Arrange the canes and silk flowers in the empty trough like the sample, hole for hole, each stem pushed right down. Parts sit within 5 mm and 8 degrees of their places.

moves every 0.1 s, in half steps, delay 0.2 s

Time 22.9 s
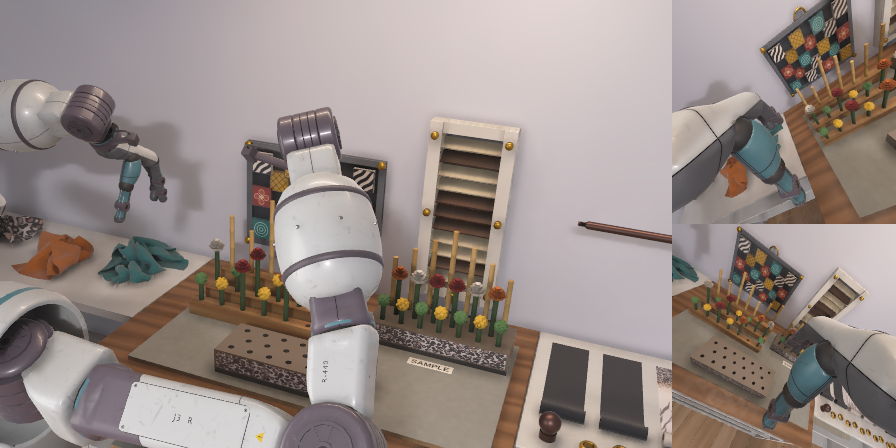C522 R501621527501600500535500594119t521486652i530630654m506630655e510642420 L402635605500600501465501406119t522514652i530370654m506370654e283602610

hold
B500498500
B500494500
B500488500
B500482500
B500476500
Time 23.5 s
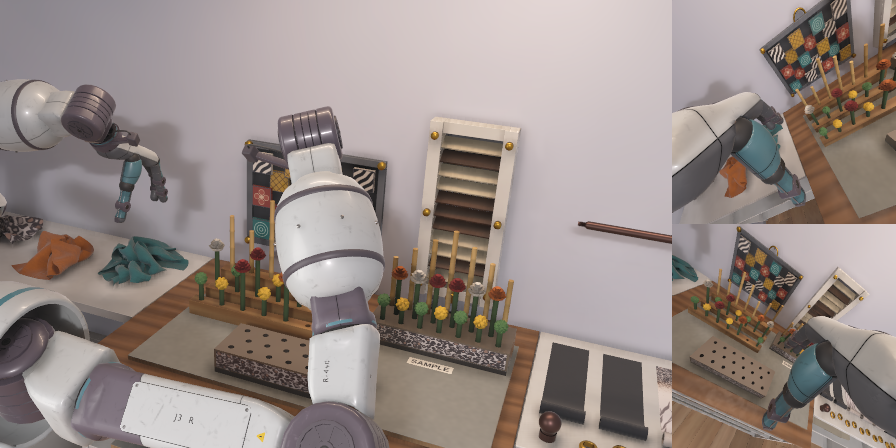C522 R501620527501600500535500594119t521486652i530630654m506630655e511642419 L403635605500600500465501406119t522514652i530370654m506370654e284602610

B500471500
B500467500
B500464500
B500462501
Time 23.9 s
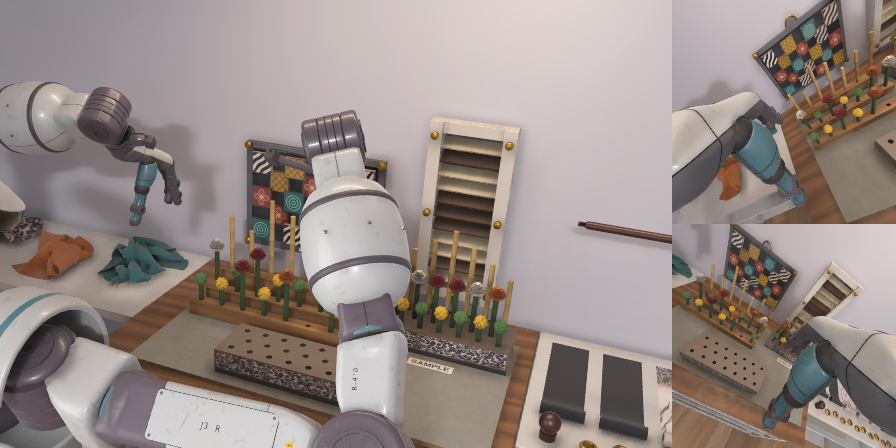C522 R511621523501600500535500594119t521486652i530630654m506630655e519642416 L413635601500600500465501406119t522514652i530370654m506370654e292602607

B500462501
B500463500
B500465500
B500467500
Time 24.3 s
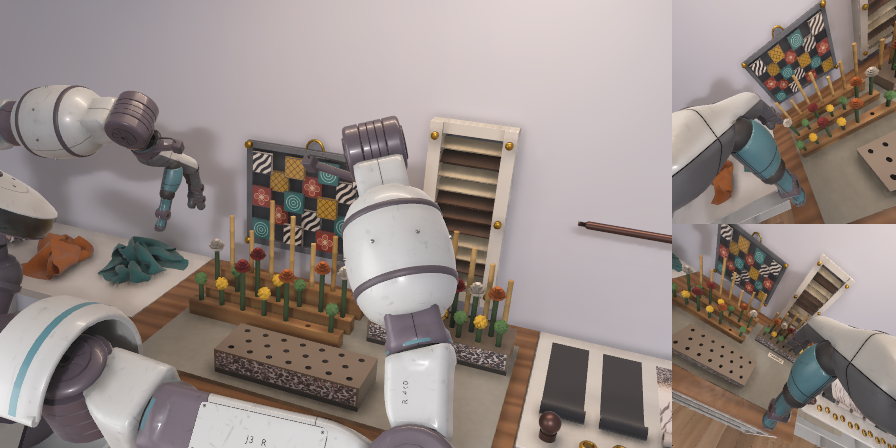C522 R526621518501600500535500594119t521486652i530630654m506630655e533642411 L427635595500600501465501406119t522514652i530370654m506370654e306602601

B500471500
B500476500
B500481500
B500487500
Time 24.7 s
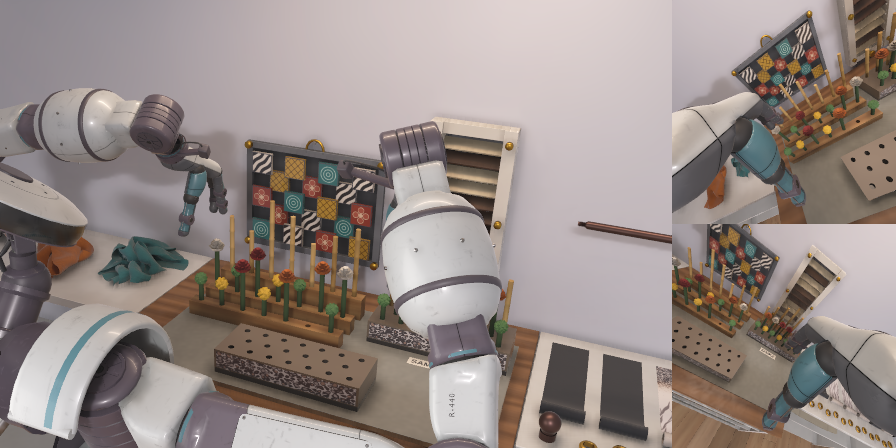C522 R538621513500600500535500594119t521486652i530630654m506630655e546642406 L440635591500600501465501406119t522514652i530370654m506370654e319602596

hold
hold
hold
hold
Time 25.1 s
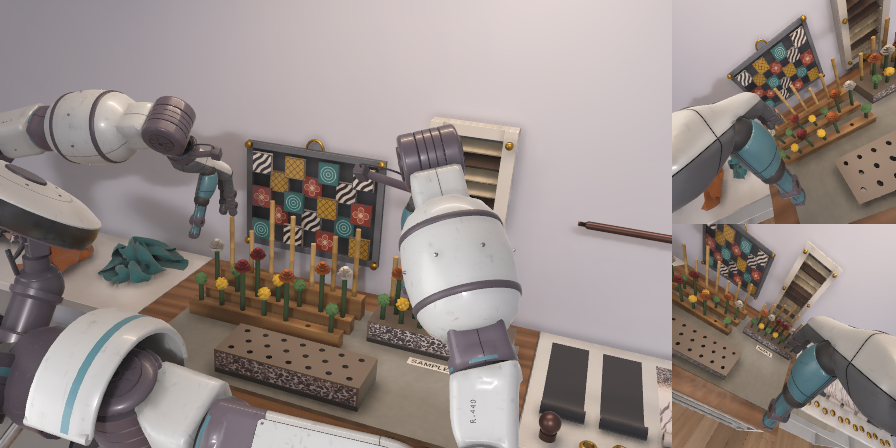C522 R543621512500600500535500594119t521486652i530630654m506630655e552642404 L444635589500600501465501406119t522514652i530370654m506370654e324602594

hold
hold
hold
Li501500500
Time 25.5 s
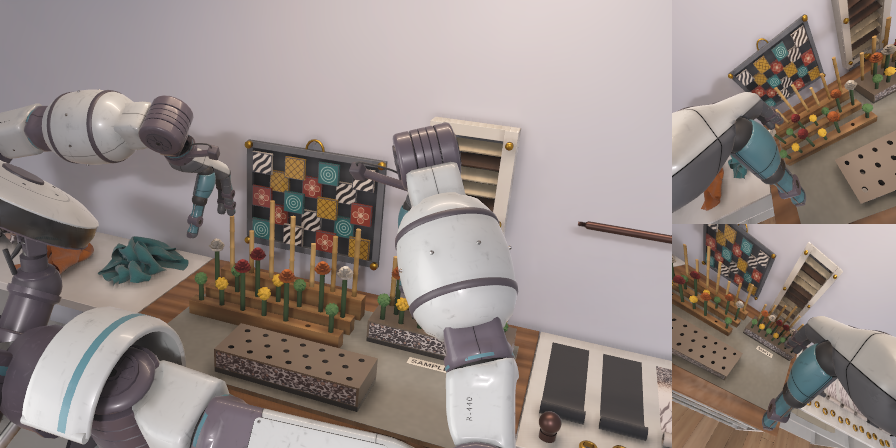C522 R542621512501600500535500594119t521486652i530630654m506630655e551642404 L443635589500600501465501406119t522514652i530370654m506370654e324602594

Li502500500m501500500
Li503500500m502500500
Lm503500500
hold
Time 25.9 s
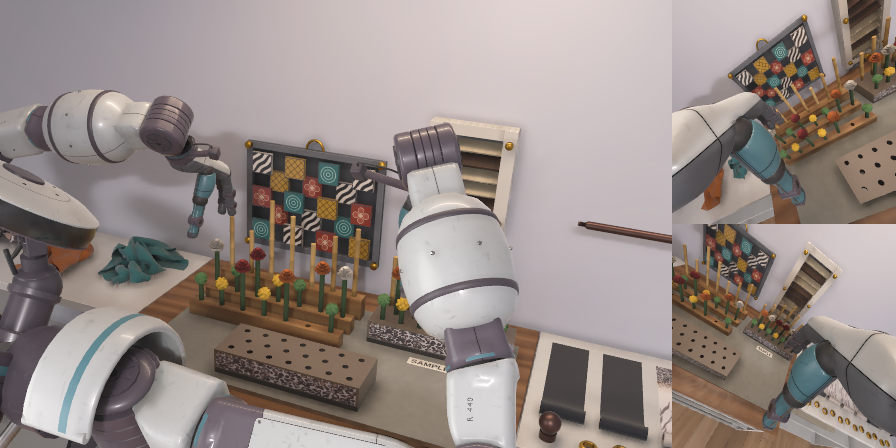C522 R542621512501600500535500594119t521486652i530630654m506630655e551642404 L443635589500600501465501406119t522514652i531371654m506370654e324602594

Li501500500
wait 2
R506500499 L502512518t500498501i500505501m500502500
R513500495 L507524537t500495501i500509501m500506500
R523500492 L512544565500498500500t500491501i500511500m500509500
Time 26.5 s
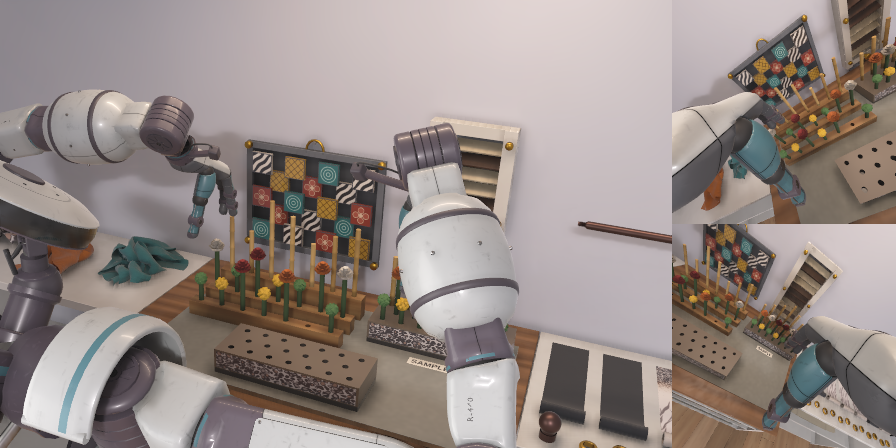C522 R542621512501600500535500594119t521486652i530630654m506630655e551642404 L444635589500600501465501406119t521514652i534371654m509370654e324602594

R534500487 L515558583500496500500t500489501i500510500m500511500e499536513
R545502483 L515568595500494500500t500488501i500510500m500511500e501542514
R552502479 L516566597500494500500i500510500m500511500e505540513
R556500478 L518568597502494500500i500511500m500511500e510544514
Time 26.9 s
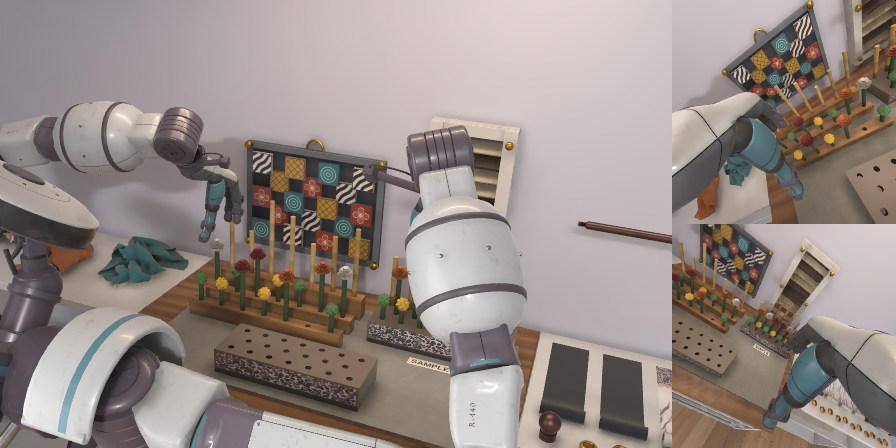C522 R547621510500600500535500594119t521486652i530630654m506630655e551643403 L446644603500600500467500406101t522504653i533384655m509381654e324608597

R560500477 L517568595501494498500t500499498i500511500m500511500e509540512
R558500477 L515566587t500496499i500511500m500511500
R554500478 L513558577502496500500t500492499i500511500m500511500
R547500482 L510546555t500490500i500511500m500511500
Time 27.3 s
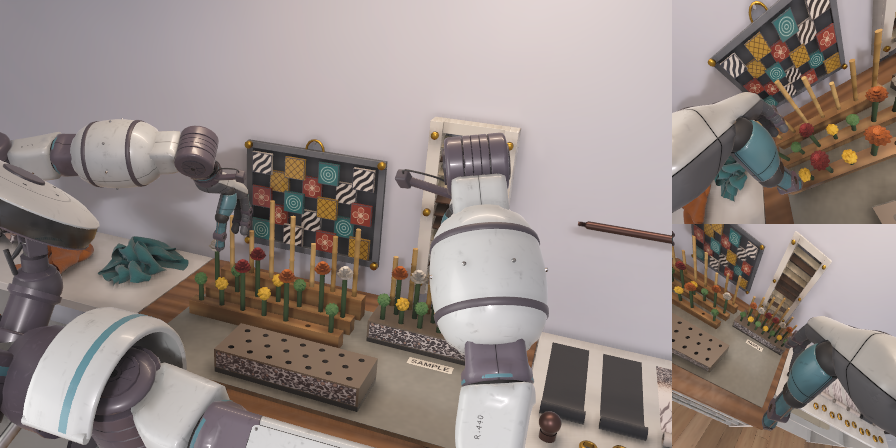C522 R559621505500600500535500594119t521486652i530630654m506630655e549644399 L449658623500600499471499404079t522497654i533398655m509395654e326616599

R541502484 L508532533t499489500i500505500m500511500
R528500489 L503516514t500489500i500505500m500505500
R516498492 Lt500489500i500504500m500505500
R507498496 Lt500489500m500504500
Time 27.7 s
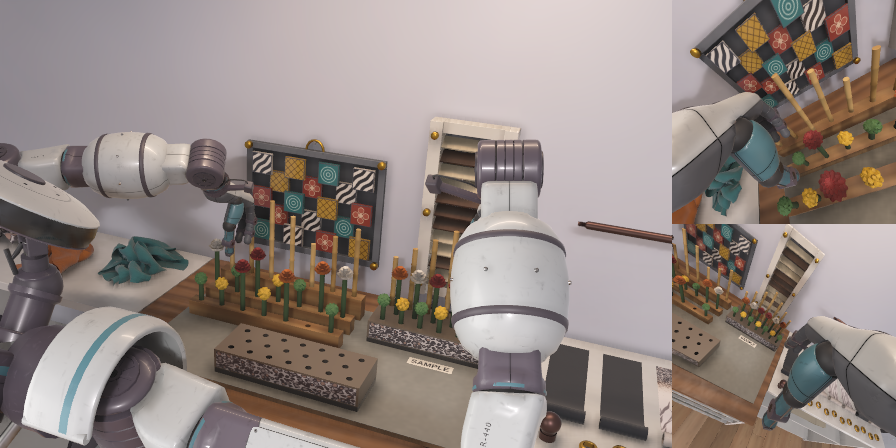C522 R568621502500600500535500594119t521486652i530630654m506630655e549645398 L451666633499600500472500404055t521485653i533409655m509408654e328622601

Lt500498500m500503500
Lt501488498i500507499m500508498
Lt500499500i501500500m501500500
L500504502t500499500i500499500m501500500
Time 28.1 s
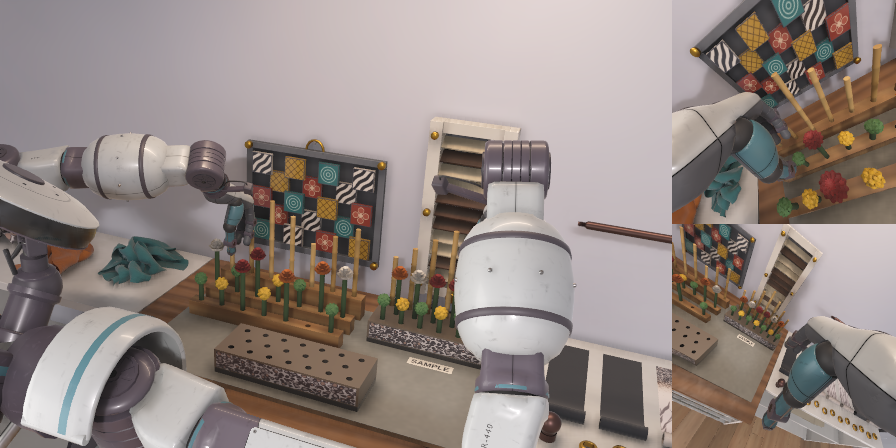C522 R570621501500600500535500594119t521486652i530630654m506630655e549645397 L451667633500600500472500404042t522475653i533413655m509413654e328623601

L499520502t499501501i500496500m500497501
L499542504500500498500i500498500e497518503
L499566502e493528504
L498576500e497532505
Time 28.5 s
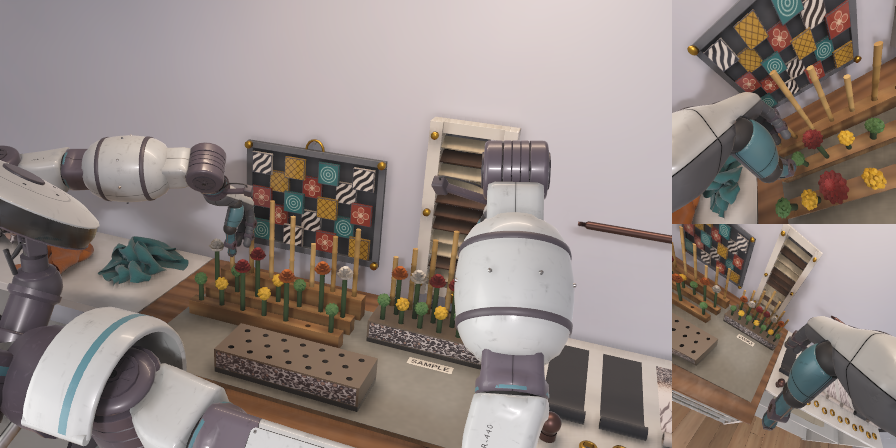C522 R570621501501600500535500594119t521486652i530630654m506630655e549645397 L451669633500600500472500404038t522472653i534413654m509414654e328624601

L500564500
L500544500
L500518500
hold
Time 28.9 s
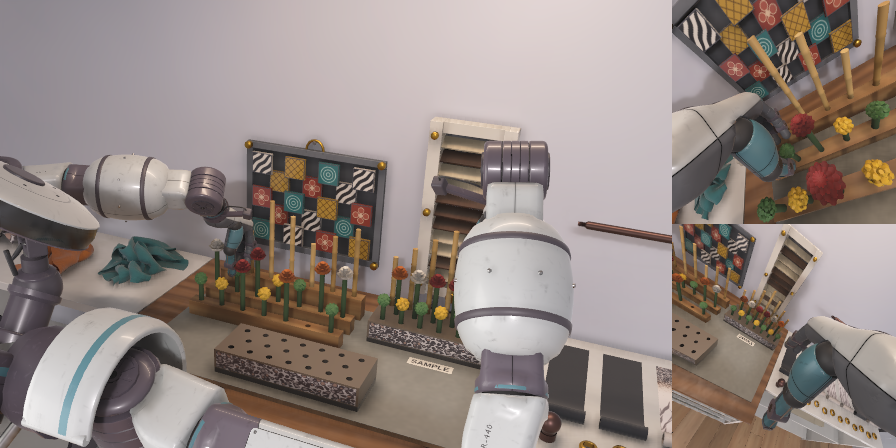C522 R570621501501600500535500594119t521486652i530630654m506630655e549646398 L451682634500600500472500404037t521471653i534413654m509413654e327630602

hold
hold
Lt500494500i498502500m498503501
Lt500492499i498506499m498506498
Lt500492499
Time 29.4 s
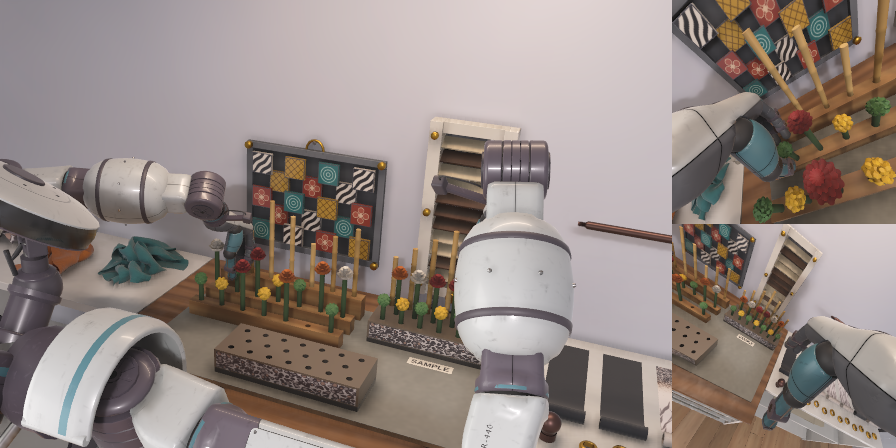C522 R570621501501600500535500594119t521486652i530630654m506630655e549646398 L451684634501600500472500404037t521471653i534413654m509413654e327631602

L500500500t501492499i499506499m499506498
Lt501493499i499506498m499505498
Lt501492499m499505498
Lt500491498i499506498m499505497
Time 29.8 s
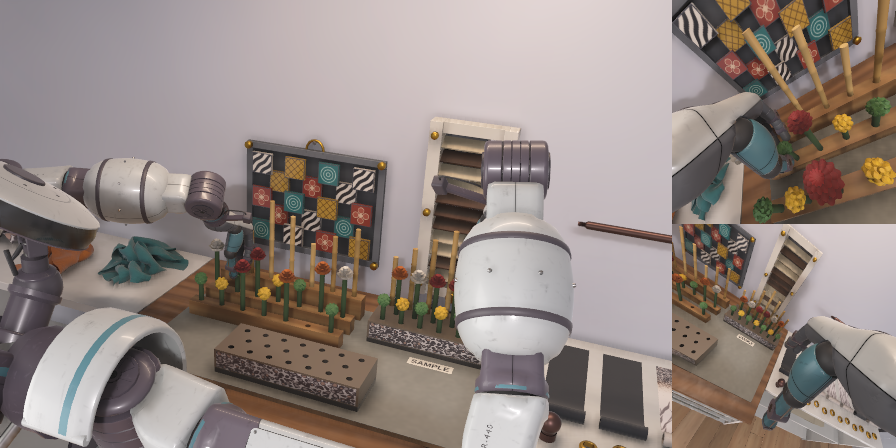C522 R570621501501600500535500594119t521486652i530630654m506630655e549646398 L451684634501600500472500404023t522463653i532418654m507419653e327631602

Lt499491498m499505497
Lt499491498
Lm500505498
hold
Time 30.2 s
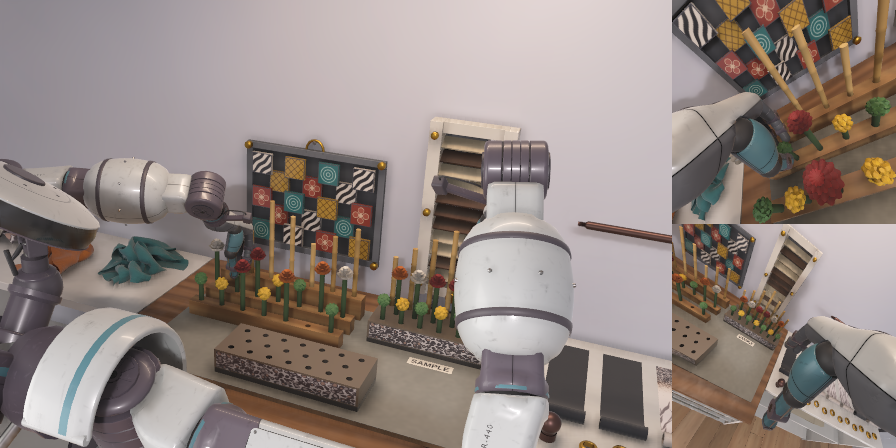C522 R570621501501600500535500594119t521486652i530630654m506630655e549646398 L451684634501600500472500404019t522461653i531420653m505422651e327631602

hold
hold
hold
hold
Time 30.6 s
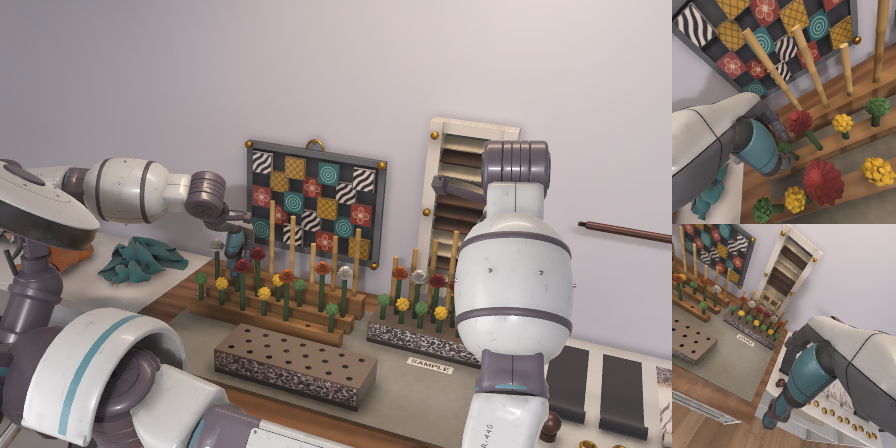C522 R570621501501600500535500594119t521486652i530630654m506630655e549646398 L451684634501600500472500404017t521460653i531421652m505423651e327631602

hold
L498482500
L498462500
L500436502
L500424502e505458495
L502414500e508450492
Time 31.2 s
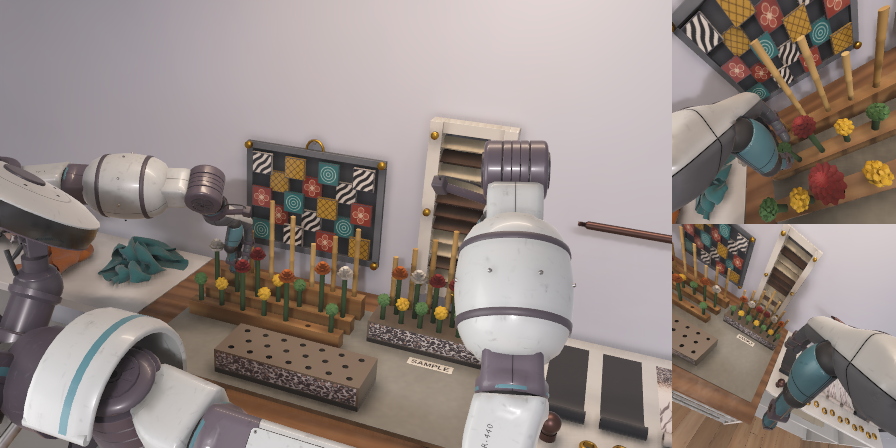C522 R570621501501600500535500594119t521486652i530630654m506630655e549646398 L451679634501600500472500404017t521460653i531421652m505423651e327630602

L500412500
L500412500
L501410496e510458491
L509414471e518450489
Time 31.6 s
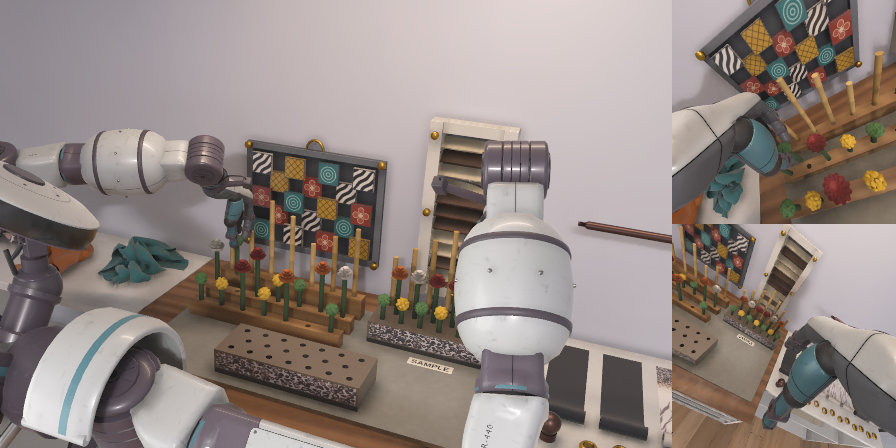C522 R570621501501600500535500594119t521486652i530630654m506630655e549645398 L451662634501600500472500404017t521460653i531421652m505424650e327621601

L518420442e522450488
L525430419500502500500e528456489
L527442409498504500500e530458488
L525456403
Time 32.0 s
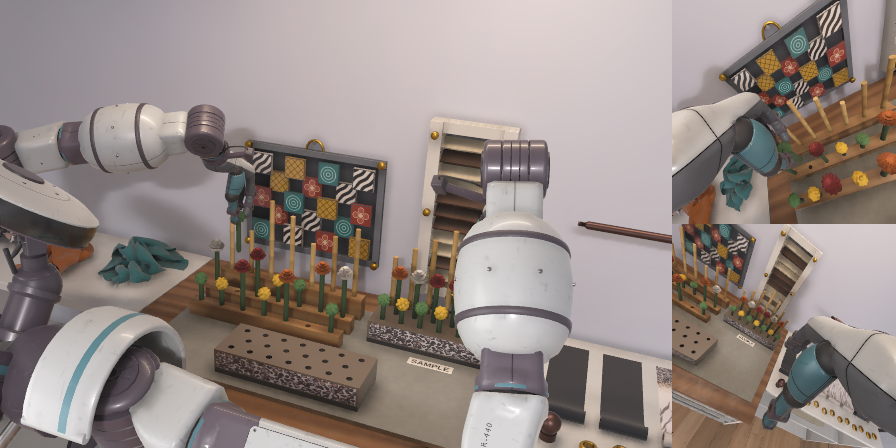C522 R570621501501600500535500594119t521486652i530630654m506630655e549645397 L453644626501600500472501404017t521460653i531421652m505424650e330612599

L522464400498504500500
L519482394
L517494393496504501500e531474490
L513514394496504501500
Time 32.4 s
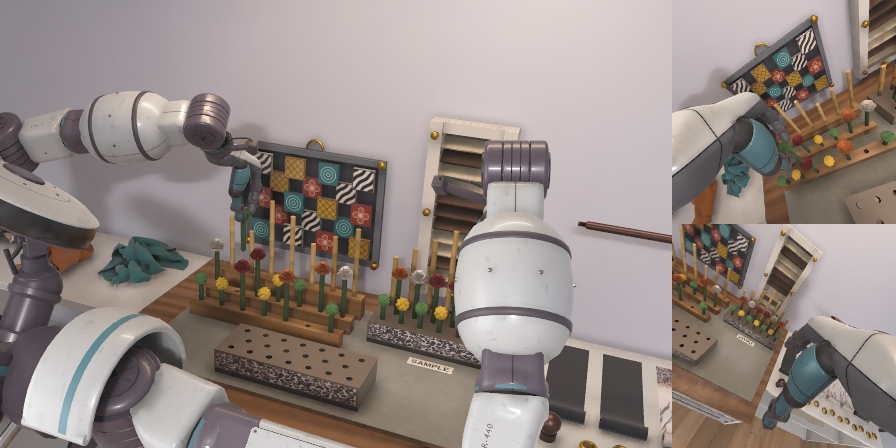C522 R570621501500600500535500594119t521486652i530630654m506630655e549645397 L458636606501600500469500405017t521460653i531421652m505424650e336605597

L509528397496504501500
L502548403496504501500
L498560410496504501500e521508503
L493574421496504501500
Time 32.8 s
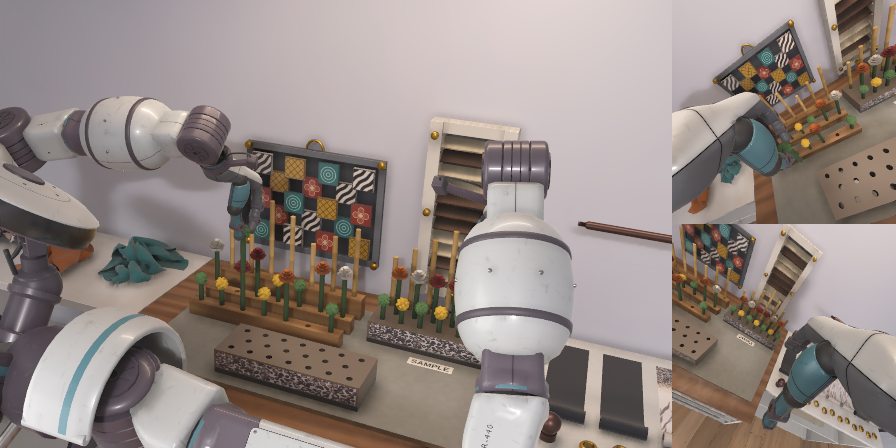C522 R570621501500600500535500594119t521486652i530630654m506630655e549645397 L461639584501600498467499406017t521460653i531421652m505424650e342602596

L490580428
L487580441498502500500
L489572455498502500500e509528510
L491554471e506520507
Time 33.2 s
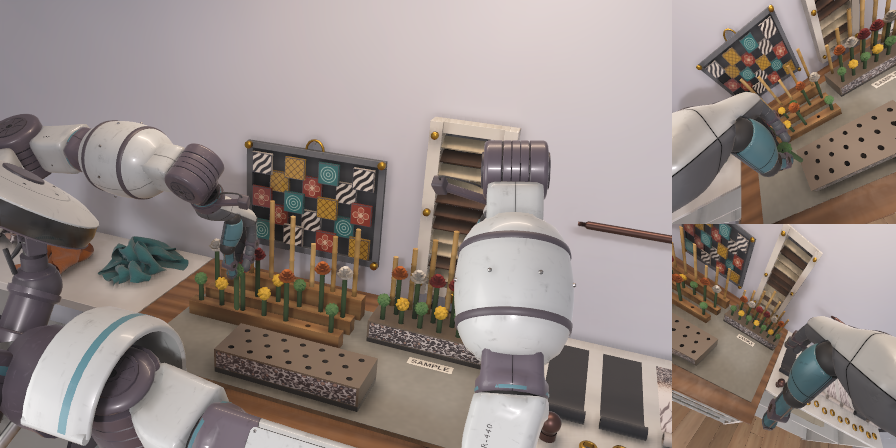C522 R570621501501600500535500594119t521486652i530630654m506630655e549645397 L459654568501600497465498406017t521460653i531421652m505424650e346605597

R500500500 L493538481e503514505
L498518490
L499506496
hold
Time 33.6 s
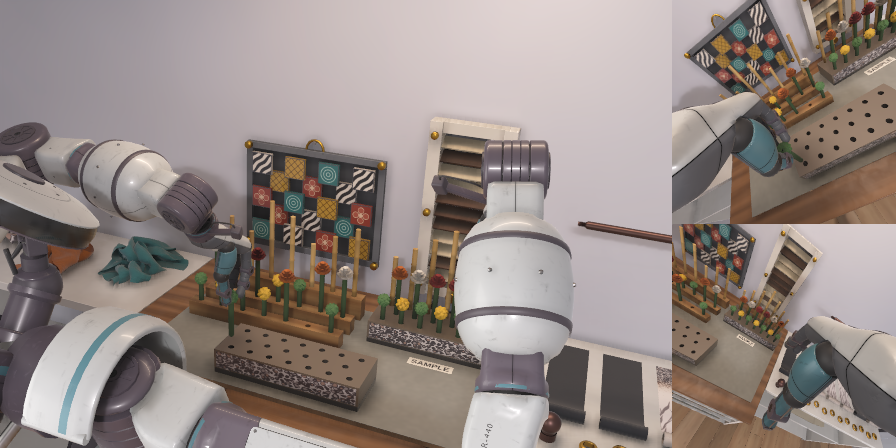C522 R570621501501600500535500594119t521486652i530630654m506630655e549645397 L458665563501600496464497407017t521460653i531421652m505424650e348610598

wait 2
L500512500
L501522498
L501524498
L500518500
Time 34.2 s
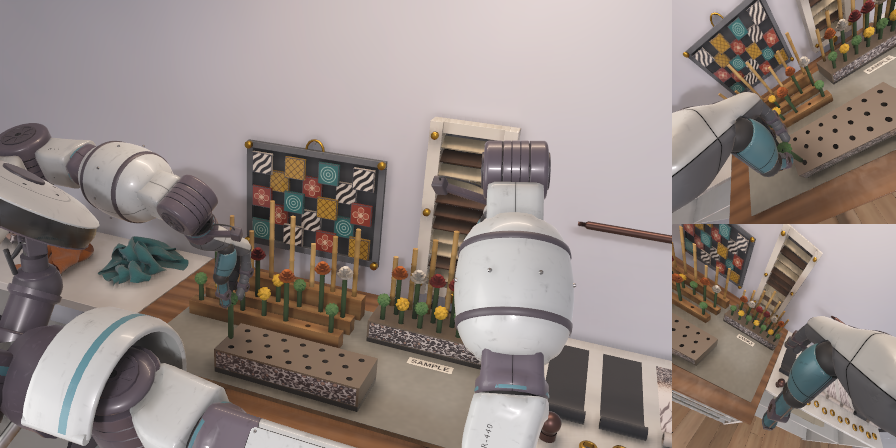C522 R570621501501600500535500594119t521486652i530630654m506630655e549645397 L458665562501600496464497407017t521460653i531421652m505424650e348611598

L500520500
L500524500
L500530500
L500534500
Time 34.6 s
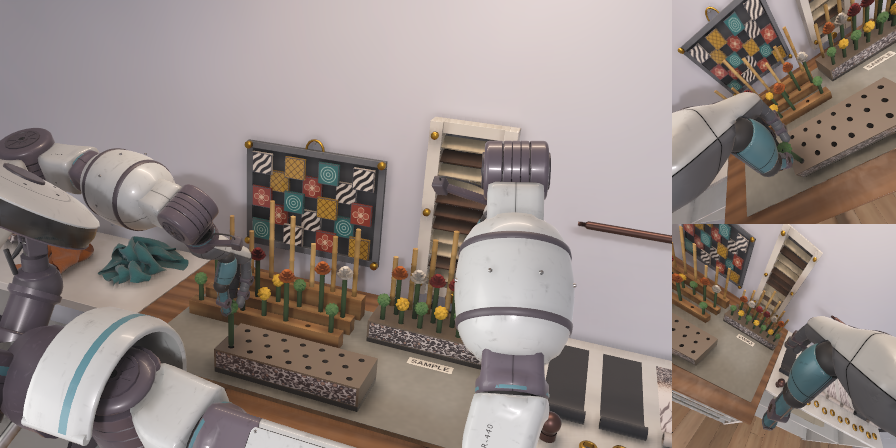C522 R570621501501600500535500594119t521486652i530630654m506630655e549645397 L458670562501600496464497407017t521460653i531421652m505424650e349613599

L500538498e507516502
L500536498502500500500e507514502
L500528498e506508500
L500520498
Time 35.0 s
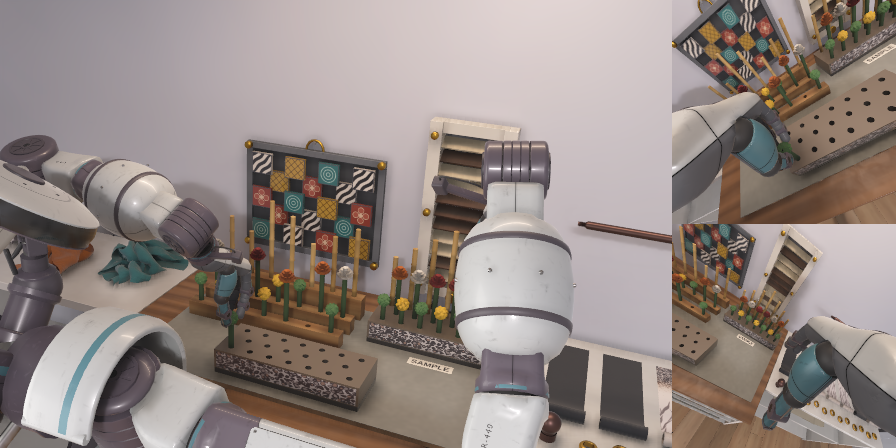C522 R570621501501600500535500594119t521486652i530630654m506630655e549645397 L458677562500600496464497407017t521460653i531421652m505424650e350617600

L500510500
hold
hold
Lt499505500i499497500m500497500
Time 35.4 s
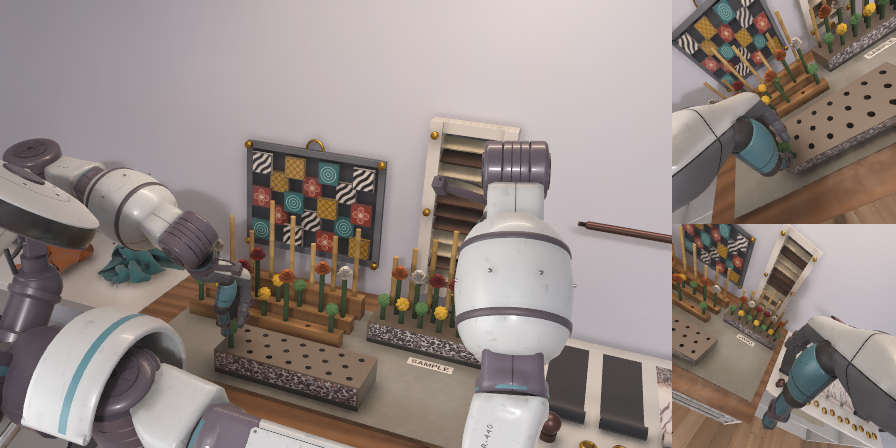C522 R570621501501600500535500594119t521486652i530630654m506630655e549645397 L458681562501600497464498407017t521460653i531421652m505424650e350619600

Lm501497500
Lt499505500
Lt499506500i500497499m501497499
Lt498506500i500496500m500496500
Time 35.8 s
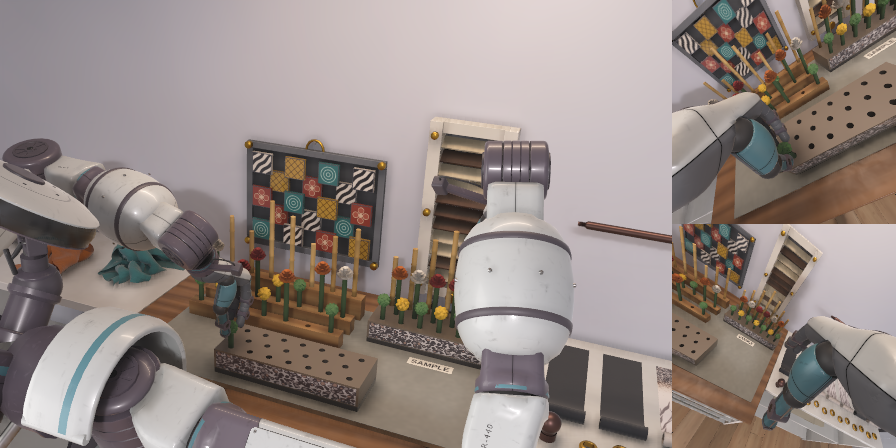C522 R570621501501600500535500594119t521486652i530630654m506630655e549645397 L458681562501600497464498407023t520464653i530419652m505421650e350619600

Li500494501m500495501
Lt499502500i500497501m500495502
Lm500495502
Li500500501m500496502
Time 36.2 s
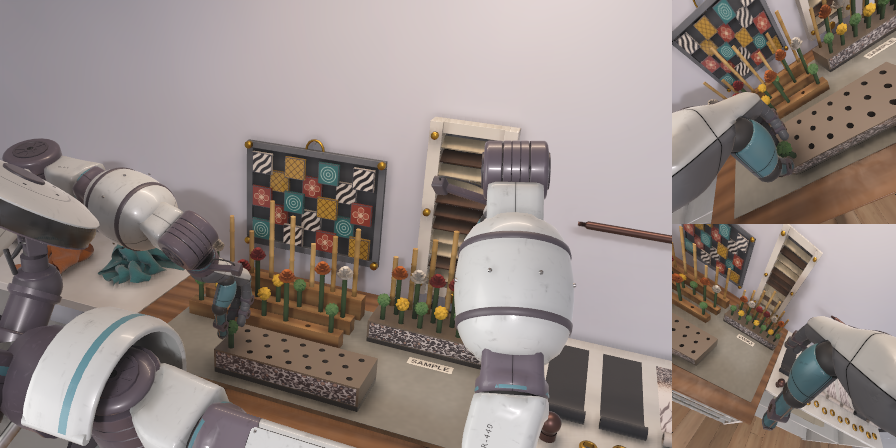C522 R570621501501600500535500594119t521486652i530630654m506630655e549645397 L458681562501600497464498407034t519470653i530414653m506417651e350619600

hold
Lm500498501
Li500499501m500498501
hold
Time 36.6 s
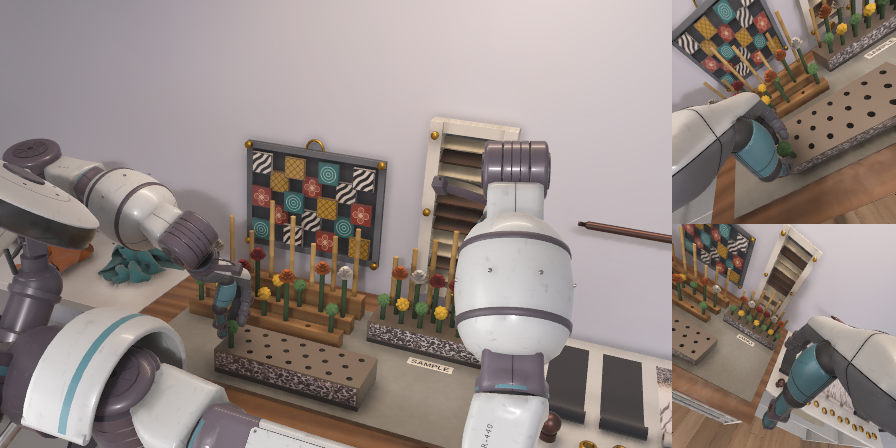C522 R570621501501600500535500594119t521486652i530630654m506630655e549645397 L458681562501600497464498407037t519470653i530413654m506412653e350619600

L500494500t503501500i504499500m503500501
L500476500t503499500i504499500m503499501
L504458509t503496500i503501500m503500500
L512446540t501501500m501501500
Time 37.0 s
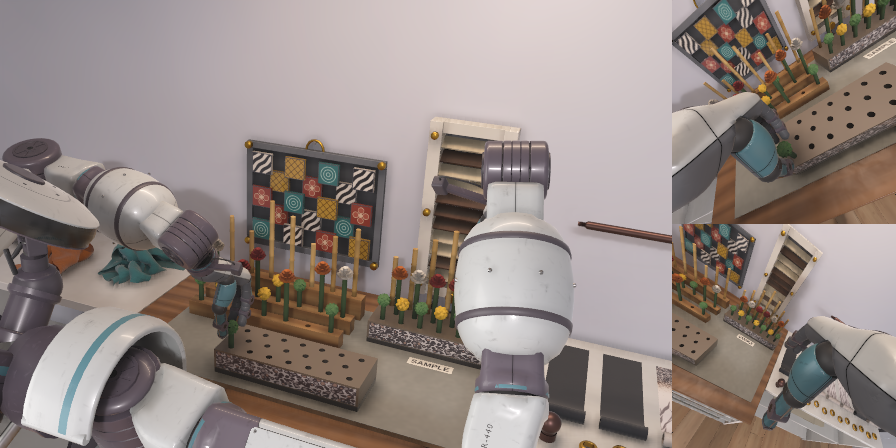C522 R570621501501600500535500594119t521486652i530630654m506630655e549645397 L458680562501600497464498407038t520471653i532412654m507411654e350618600

L522448573i500501500m500502500e476478496
L529460598502500501500
L531472608
L532480612504500499500e488508503
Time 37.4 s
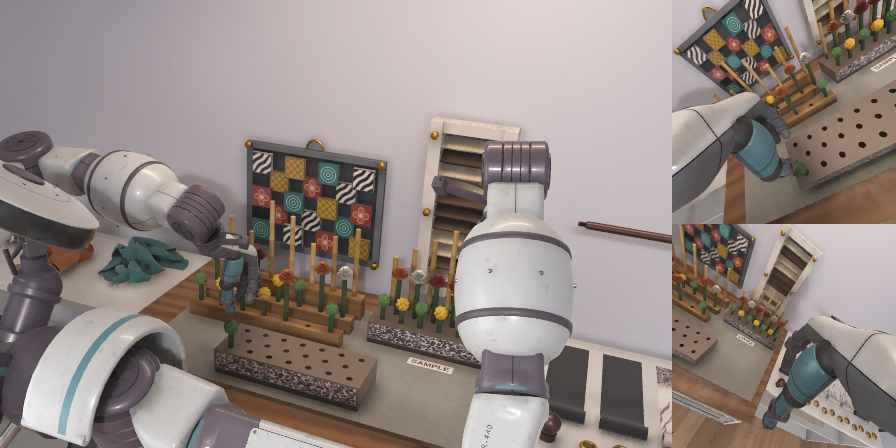C522 R570621501501600500535500594119t521486652i530630654m506630655e549645397 L461670572500600497464497407038t522471653i534413654m509412654e347615600

L532486612e492506502
L530490602504500499500e499508502
L526496586504500499500e505512503
L520502563e502506501
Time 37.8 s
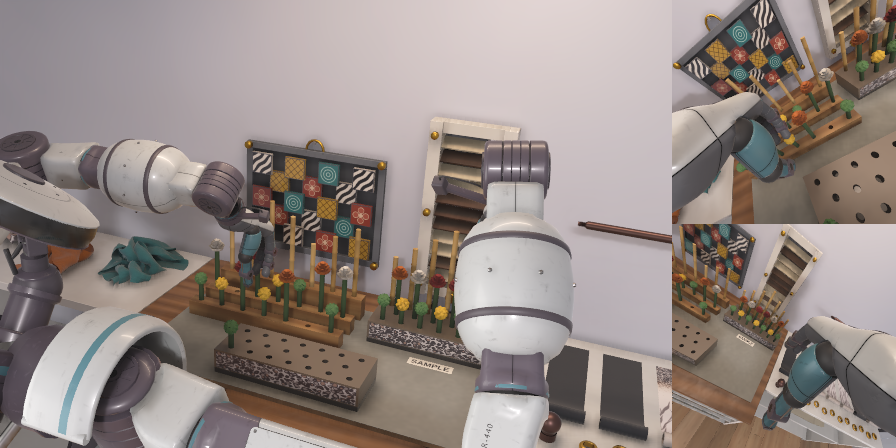C522 R570621501501600500535500594119t521486652i530630654m506630655e549645397 L467666594500600499464498407038t521472653i534413654m509412654e345615600

L512506540e502506501
L506506517
hold
hold
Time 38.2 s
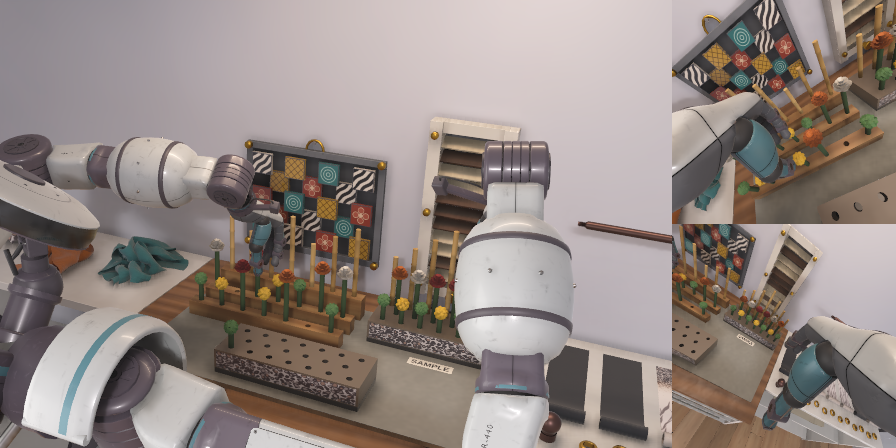C522 R570621501501600500535500594119t521486652i530630654m506630655e549645398 L471666606500600500464500407038t521472653i534413654m509412654e346616600

hold
hold
L498522500
L498546499502502500500
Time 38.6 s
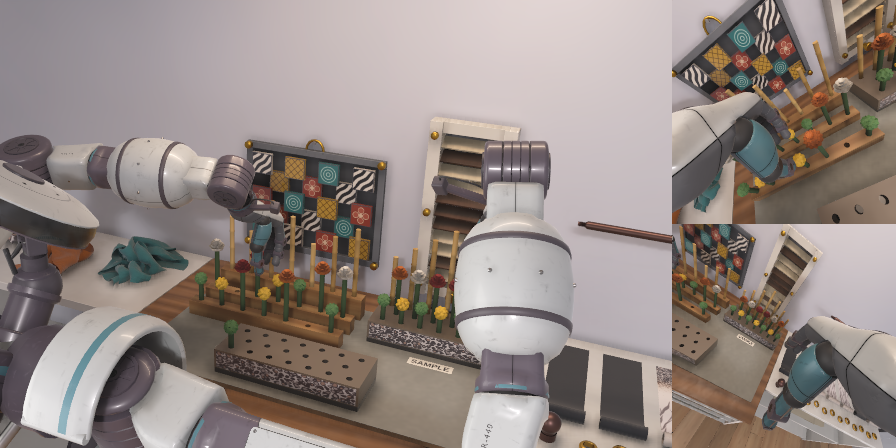C522 R570621501501600500535500594119t521486652i530630654m506630655e549645397 L471666606500600500464500407038t521472653i534413654m509412654e346617600

L498570499
L500574500e498532507
L500564500
L500542500
